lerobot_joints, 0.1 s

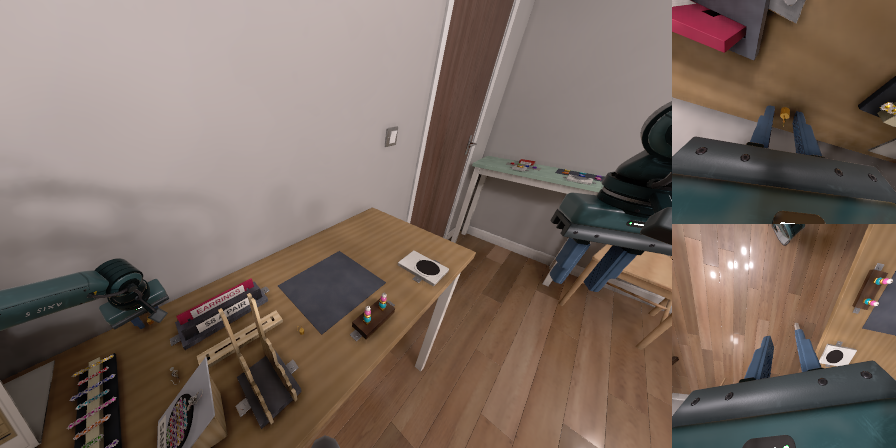R joints 90 79 -62 115 -77 115 -116, 350 -373 300, 1 0 -100, 42 91 1, 31. L joints 81 63 -106 80 -112 59 -102, 520 481 15, 23 26 -94, -76 65 -1, 27. Torso joints 440. Base. Camera 119 -4 541, 86 -3 -52, -4 -100 0
{"right_j1.pos": 90.3, "right_j2.pos": 78.5, "right_j3.pos": -61.9, "right_j4.pos": 115.0, "right_j5.pos": -77.1, "right_j6.pos": 115.1, "right_j7.pos": -115.7, "right_grip.pos": 28, "left_j1.pos": 81.0, "left_j2.pos": 62.6, "left_j3.pos": -106.0, "left_j4.pos": 80.4, "left_j5.pos": -111.8, "left_j6.pos": 59.1, "left_j7.pos": -102.3, "left_grip.pos": 25, "t1.pos": 440.0, "forward.pos": 0.0, "left.pos": 0.0, "turn_left.pos": 0.0}

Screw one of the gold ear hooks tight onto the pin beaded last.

{"right_j1.pos": 90.3, "right_j2.pos": 78.5, "right_j3.pos": -61.9, "right_j4.pos": 115.0, "right_j5.pos": -77.1, "right_j6.pos": 115.1, "right_j7.pos": -115.7, "right_grip.pos": 29, "left_j1.pos": 81.0, "left_j2.pos": 62.6, "left_j3.pos": -106.0, "left_j4.pos": 80.4, "left_j5.pos": -111.8, "left_j6.pos": 59.2, "left_j7.pos": -102.0, "left_grip.pos": 25, "t1.pos": 440.0, "forward.pos": 0.1, "left.pos": 0.0, "turn_left.pos": 0.0}
